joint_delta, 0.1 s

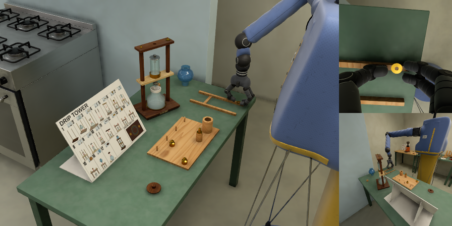R joints 88 77 -128 119 -54 -19 -51, 464 -518 17, 0 0 -100, -100 5 0, 31, tips 0 -27 159, 15 26 160, -15 26 160. Torso joints 747. Base. Camera 11 1191 1136, 38 -73 -57, -89 -46 0

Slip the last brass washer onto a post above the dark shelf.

R496500503499499501500499t500500500m500500500
